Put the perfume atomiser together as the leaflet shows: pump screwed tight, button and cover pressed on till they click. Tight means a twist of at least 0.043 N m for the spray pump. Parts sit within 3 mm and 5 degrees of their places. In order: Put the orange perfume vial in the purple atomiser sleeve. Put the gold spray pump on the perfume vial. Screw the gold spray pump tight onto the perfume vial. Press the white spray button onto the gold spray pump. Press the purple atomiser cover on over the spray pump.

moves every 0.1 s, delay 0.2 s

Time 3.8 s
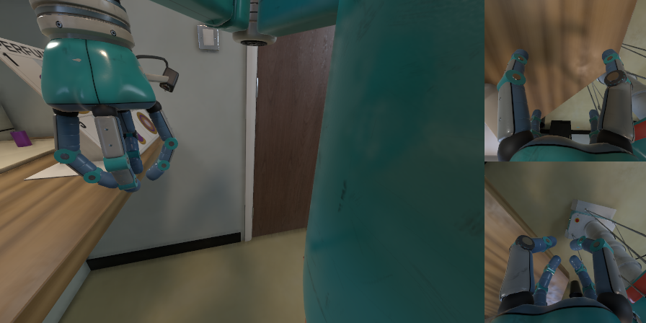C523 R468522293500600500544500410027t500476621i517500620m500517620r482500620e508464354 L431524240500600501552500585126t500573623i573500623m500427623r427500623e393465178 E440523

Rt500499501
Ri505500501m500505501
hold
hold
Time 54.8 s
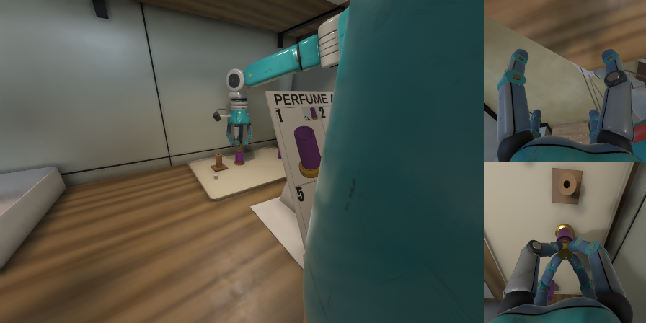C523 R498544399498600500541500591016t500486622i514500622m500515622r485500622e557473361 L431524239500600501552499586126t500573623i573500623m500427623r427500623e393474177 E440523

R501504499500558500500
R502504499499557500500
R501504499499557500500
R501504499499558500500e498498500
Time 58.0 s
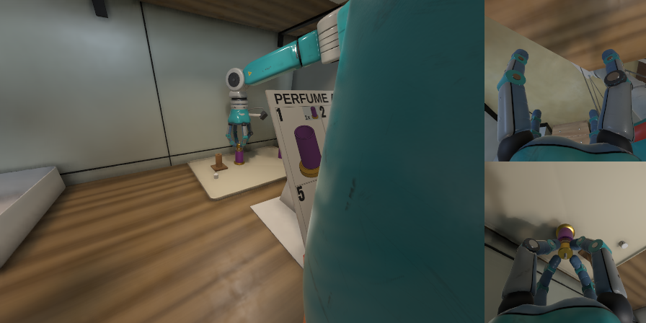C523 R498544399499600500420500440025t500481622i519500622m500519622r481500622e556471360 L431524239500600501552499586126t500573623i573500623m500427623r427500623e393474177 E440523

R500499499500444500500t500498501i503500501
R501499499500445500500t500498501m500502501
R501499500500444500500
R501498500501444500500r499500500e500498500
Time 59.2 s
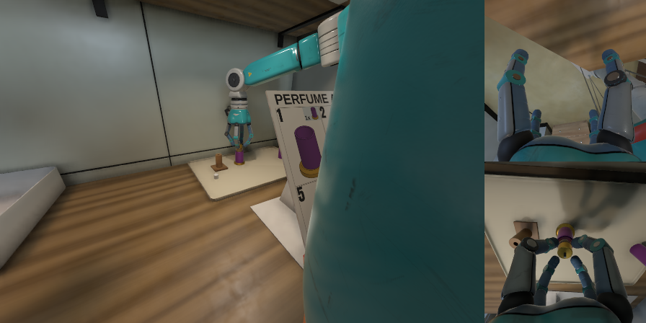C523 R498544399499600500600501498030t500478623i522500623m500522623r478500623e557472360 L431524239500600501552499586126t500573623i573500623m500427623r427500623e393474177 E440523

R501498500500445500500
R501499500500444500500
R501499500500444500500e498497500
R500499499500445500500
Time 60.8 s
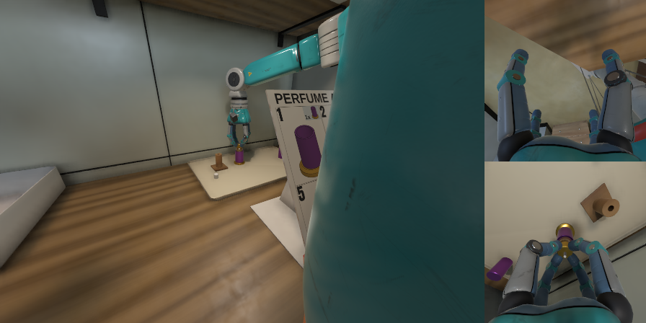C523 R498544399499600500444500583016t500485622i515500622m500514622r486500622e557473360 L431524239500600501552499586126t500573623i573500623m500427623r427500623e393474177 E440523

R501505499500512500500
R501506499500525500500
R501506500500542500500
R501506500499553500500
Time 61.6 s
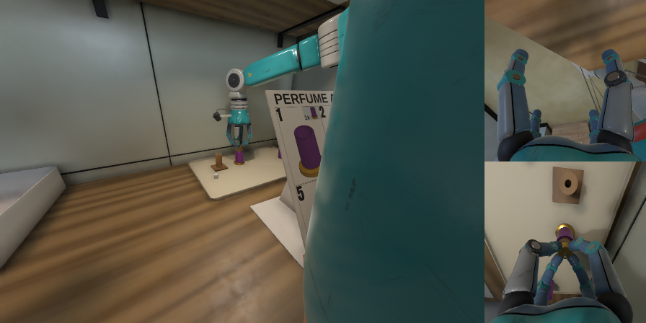C523 R498544399498600500549500587016t500485622i515500622m500514622r486500622e557473361 L431524239500600501552499586126t500573623i573500623m500427623r427500623e393474177 E440523

R501506500499557500500
R501506499500557500500e497499501
R501506499500557500500e499498500
R501506500499558500500e499501500
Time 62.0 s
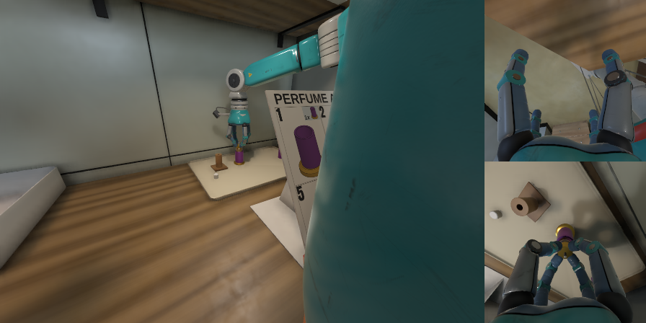C523 R498544399498600501595501532016t500485622i515500622m500514622r486500622e557473361 L431524239500600501552499586126t500573623i573500623m500427623r427500623e393474177 E440523

R501507500499557500500e499502500
R501508500499557500500e497502501
R501510500499557500500
R501512500499557500500
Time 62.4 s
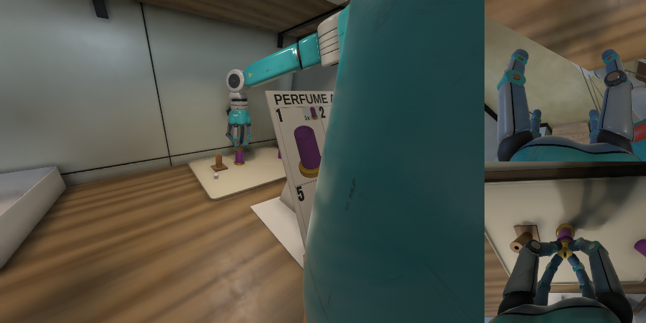C523 R497545399498600501581502441016t500485622i515500622m500514622r486500622e557472361 L431524239500600501552499586126t500573623i573500623m500427623r427500623e393474177 E440523

R501513500499558499500
R502513500499557499500
R502513500499557499500
R503512500499557499500
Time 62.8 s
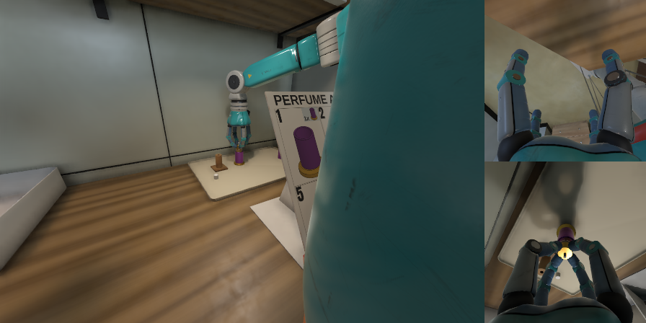C523 R497545400498600501520501402016t500484622i516500622m500513621r486500621e556472361 L431524239500600501552499586126t500573623i573500623m500427623r427500623e393474177 E440523

R502510500499557499500
R503509500499557500500
R503509499499558500500
R503509499499558500500e498500500
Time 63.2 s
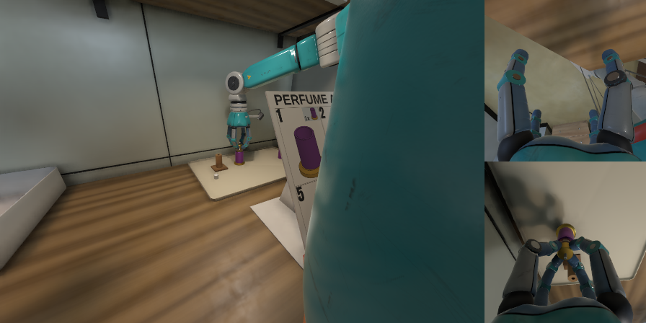C523 R497546400499600501440500420015t500484622i517500623m500512621r488500620e556473361 L431524239500600501552499586126t500573623i573500623m500427623r427500623e393474177 E440523

R503509499499557500500e498498500
R503509499499551500500
R502509498498543500500
R502509498499529500500
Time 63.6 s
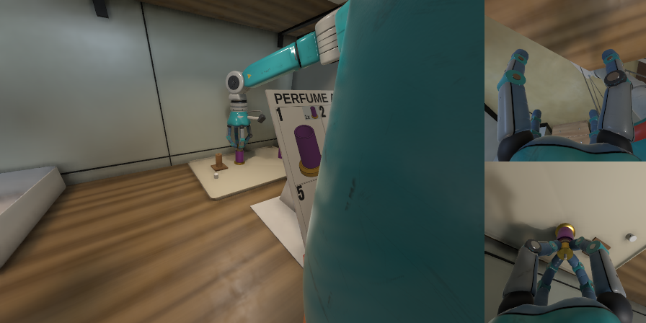C523 R497546400499600501400499496015t500483622i517500623m500512620r488500620e555471361 L431524239500600501552499586126t500573623i573500623m500427623r427500623e393474177 E440523

R502509498499514500500
hold
hold
R501503498
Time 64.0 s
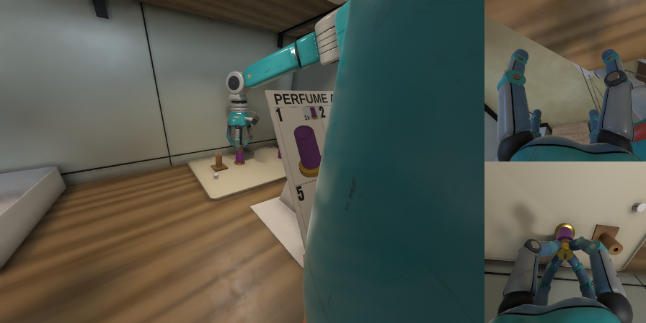C523 R497546400498600501401498515015t500483622i517500623m500512620r488500620e555471361 L431524239500600501552499586126t500573623i573500623m500427623r427500623e393474177 E440523

R501498498
R501496499
R501495499t500518490i473500483m500477485r522500486
R500495499t500506497i490500495m500492496r508500496
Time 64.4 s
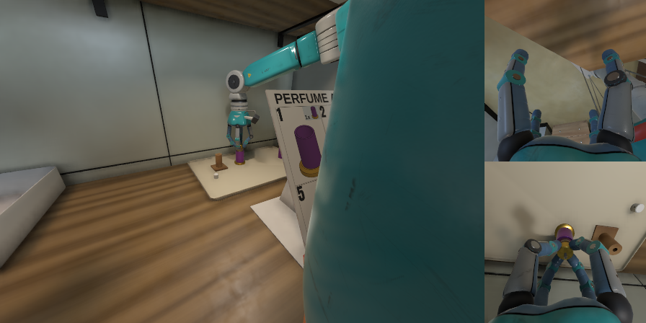C523 R498545399499600500401499515015t500483622i517500623m500512620r488500620e556470360 L431524239500600501552499586126t500573623i573500623m500427623r427500623e393474177 E440523

Rt500499500i500500499m500501500r499500500
R500498500t500498500i501500500m500502500r498500500
Rt500497500i502500500m500503500r497500500
hold
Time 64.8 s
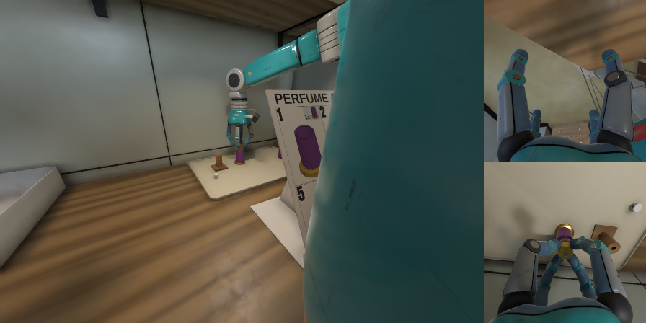C523 R498544399499600500401499515020t500481622i519500623m500514621r486500621e556470360 L431524239500600501552499586126t500573623i573500623m500427623r427500623e393474177 E440523

hold
Rt500501500
hold
hold
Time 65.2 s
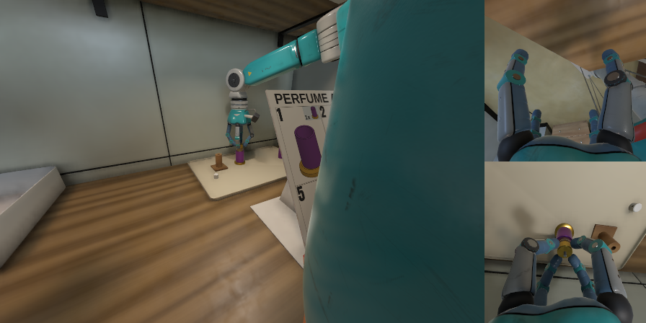C523 R498544399499600500401499515023t500480622i520500623m500516621r484500621e556470360 L431524239500600501552499586126t500573623i573500623m500427623r427500623e393474177 E440523

R501490499
R500482499t500503499i498500499m500498499r502500499
R498480496500496500500i499500500m500499500r501500500
R496482492500490499500t500501500i501500500m500502501r498500501
R489487480500483500500t500498501m500504502r496500502
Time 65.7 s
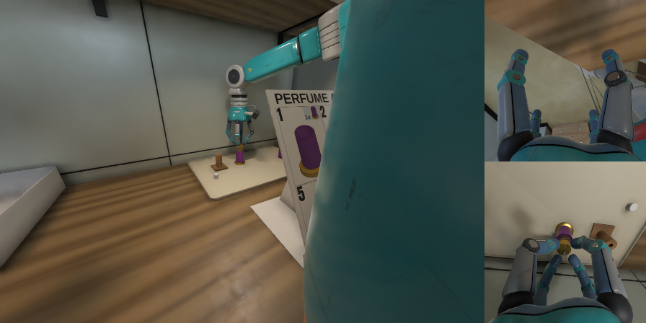C523 R497540399499600500401499514020t500481622i519500623m500515621r484500621e557468360 L431524239500600501552499586126t500573623i573500623m500427623r427500623e393474177 E440523

R481493468500478500500m500504502r496500502
R477500460500474500500t500498501m500503501
R475507457500471500500m500502501r498500501
R476516459500471500500
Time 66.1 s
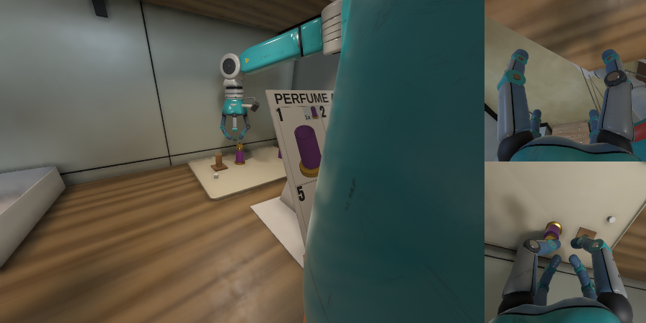C523 R491535389499600500401499487024t500481623i521500623m500519623r481500622e556467360 L431524239500600501552499586126t500573623i573500623m500427623r427500623e393474177 E440523

R478523463500472500500m500501500
R484531471500473499500m500501500
R490534480500476499500
R496527490499482500500
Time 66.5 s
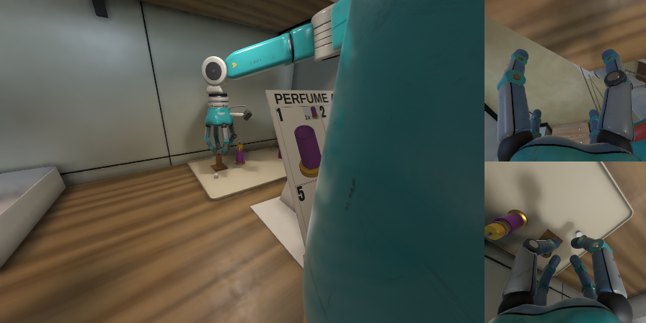C523 R481544372500600500416500446027t500480623i521500623m500520623r480500623e549472361 L431524239500600501552499586126t500573623i573500623m500427623r427500623e393474177 E440523

R499517496499489501500
R501509499500495500500
R501504500
hold
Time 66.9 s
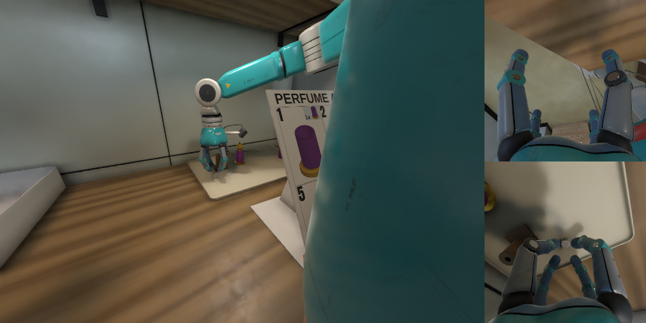C523 R479555368500600500431500428027t500480623i521500623m500521623r480500623e547477361 L431524239500600501552499586126t500573623i573500623m500427623r427500623e393474177 E440523

R500500500
hold
hold
R501499499
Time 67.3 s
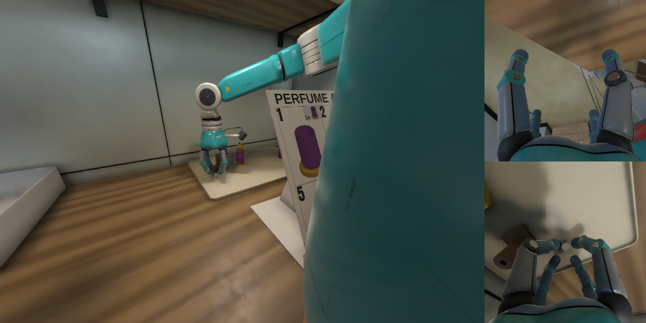C523 R479556368501600500431500428027t500480623i521500623m500521623r480500623e546477362 L431524239500600501552499586126t500573623i573500623m500427623r427500623e393474177 E440523

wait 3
R501502500500500501500
R501505499
R501507499
R500508499
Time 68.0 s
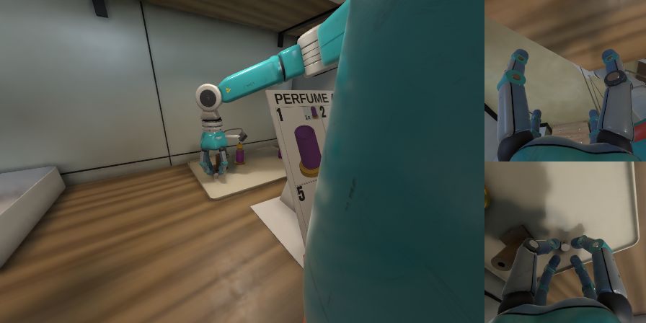C523 R479558368500600500431500428027t500480623i521500623m500521623r480500623e547478361 L431524239500600501552499586126t500573623i573500623m500427623r427500623e393474177 E440523

R500506500
R501503500
hold
hold
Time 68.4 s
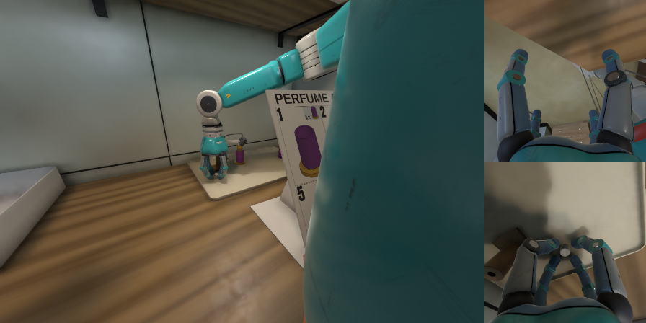C523 R479560368500600500431500428027t500480623i521500623m500521623r480500623e546480361 L431524239500600501552499586126t500573623i573500623m500427623r427500623e393474177 E440523

Rt500504500i496500500m500496500r504500500
Rt500505500i495500500m500495500r505500500
Rt500505500i495500500m500495500r505500500
Rt500505500i495500500m500495500r505500500
Rt500505500i495500500m500495500r505500500
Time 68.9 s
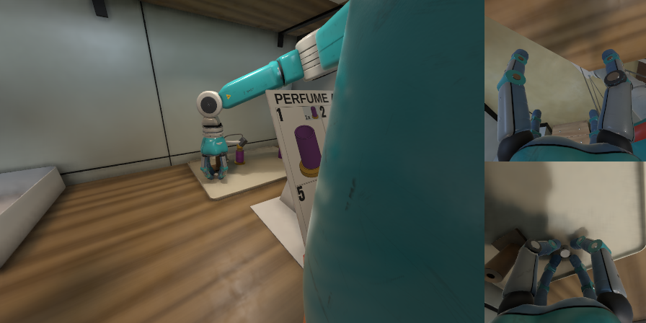C523 R479560368500600500431500428019t500484623i517500623m500517623r484500623e546480361 L431524239500600501552499586126t500573623i573500623m500427623r427500623e393474177 E440523

Rt500505500i495500500m500494500r505500500
Rt500505500i494500500m500494500r505500500
Rt500501499i498500499m500497499r502500499
Rt500507496i489500494m500488494r511500494
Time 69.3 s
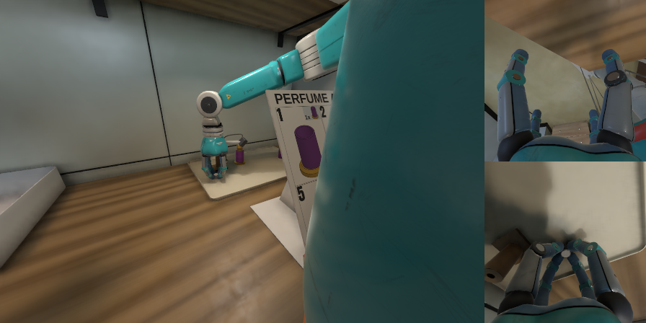C523 R479560368500600500431500428012t500488624i513500624m500513624r487500624e546480361 L431524239500600501552499586126t500573623i573500623m500427623r427500623e393474177 E440523

Rt500514491i481500487m500480486r520500487
Rt500518489i476500483m500475482r524500483
Ri477500484m500476483
Rt500516490i478500486m500477485r523500485
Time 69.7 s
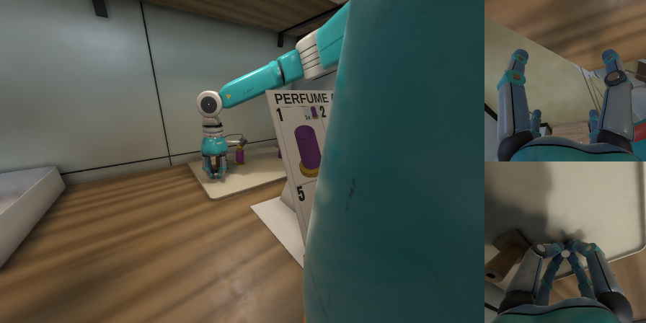C523 R479560368500600500431500428009t500489623i511500623m500512623r489500623e546480361 L431524239500600501552499586126t500573623i573500623m500427623r427500623e393474177 E440523

hold
hold
R501490500
R501479501e505487500
R503465505e508480500
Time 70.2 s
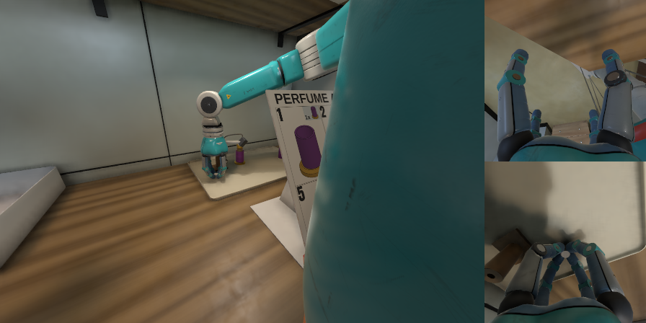C523 R479560368500600500431500428009t500489623i511500623m500512623r489500623e547479361 L431524239500600501552499586126t500573623i573500623m500427623r427500623e393474177 E440523

R507456511
R514457521
R520463531
R524472538
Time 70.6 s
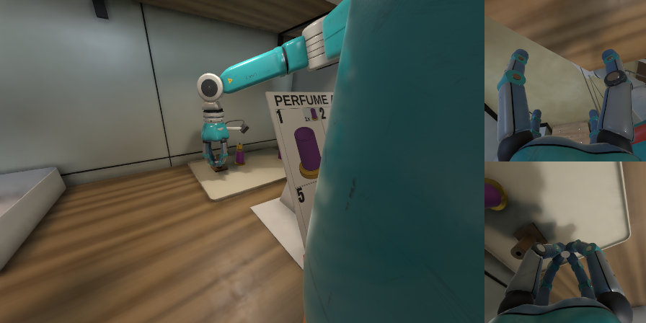C523 R482543373500600500431500428009t500489623i511500623m500512623r489500623e552471361 L431525239500600501552499586126t500573623i573500623m500427623r427500623e393475177 E440523

R526480542500501500500
R527490542
R525498538
R517504526500500499500
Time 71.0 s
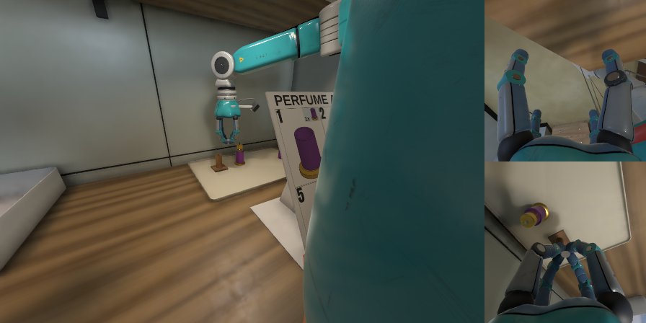C523 R492535389499600500430499428009t500489623i511500623m500512623r489500623e557467360 L431525239500600501552499586126t500573623i573500623m500427623r427500623e393475177 E440523

R509507514
R504506505
R501503501501500500500
R501501500
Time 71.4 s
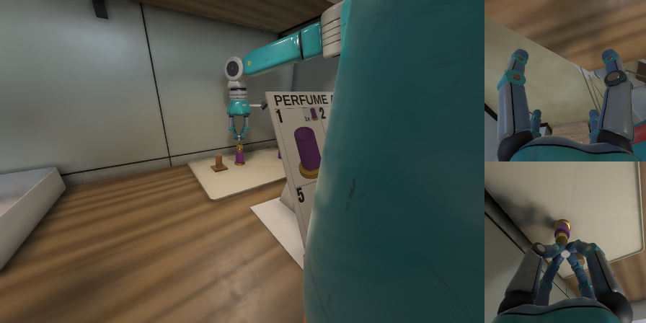C523 R498537398500600499430500428009t500489623i511500623m500512623r489500623e557468360 L431525239500600501552499586126t500573623i573500623m500427623r427500623e393475177 E440523

hold
hold
hold
R500499501500500501500
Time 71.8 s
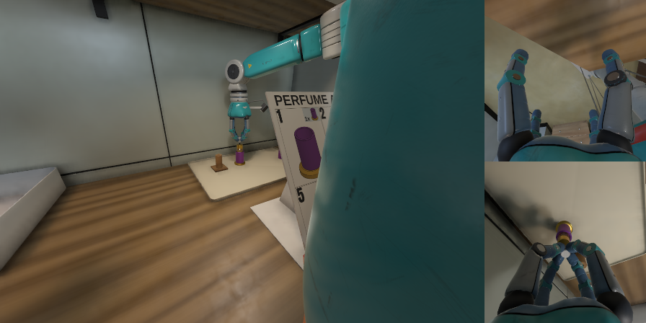C523 R498538399500600500430500428009t500489623i511500623m500512623r489500623e557469360 L431525239500600501552499586126t500573623i573500623m500427623r427500623e393475177 E440523

R500500503
R501500502
R501501500
R501501499
R501502499
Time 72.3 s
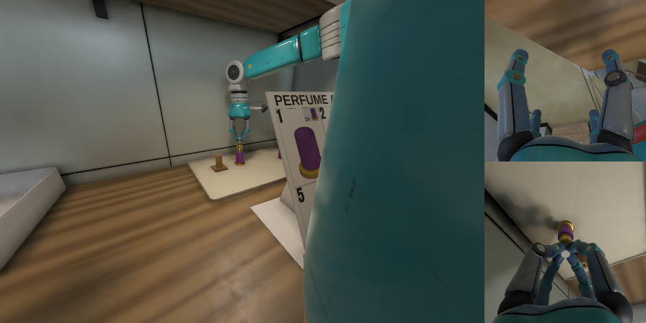C523 R498539399499600500430500428009t500489623i511500623m500512623r489500623e557469360 L431525239500600501552499586126t500573623i573500623m500427623r427500623e393475177 E440523

R501502500
R500502500
R500503499
R501504499
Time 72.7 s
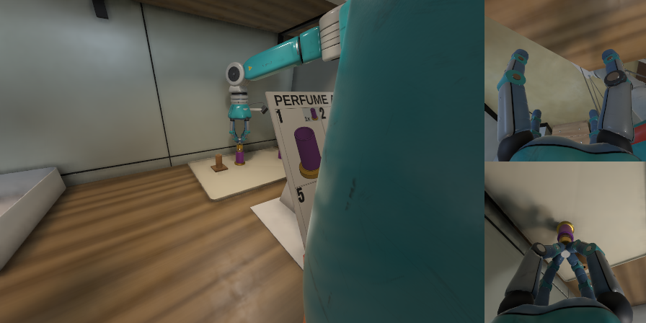C523 R498540400499600500430500428009t500489623i511500623m500512623r489500623e557470360 L431525239500600501552499586126t500573623i573500623m500427623r427500623e393475177 E440523

R501506499
R501509500499500500500
R501510500
R501511499
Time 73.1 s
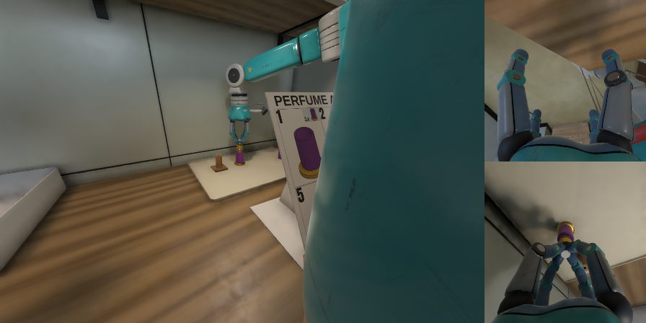C523 R498541400499600500430499429008t500490623i511500622m500512623r489500623e557470360 L431525239500600501552499586126t500573623i573500623m500427623r427500623e393475177 E440523

hold
Ri477500485r523500485
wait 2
R502505499
R502501499
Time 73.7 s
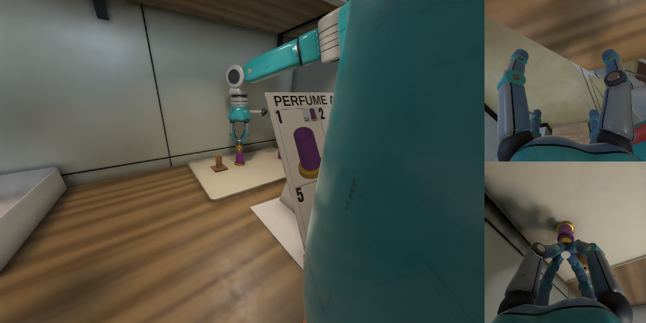C523 R498541400499600500430499429008t500490622i511500622m500511623r489500622e556470361 L431525239500600501552499586126t500573623i573500623m500427623r427500623e393475177 E440523

R501498500
R500497500500500500500
R500496500
hold
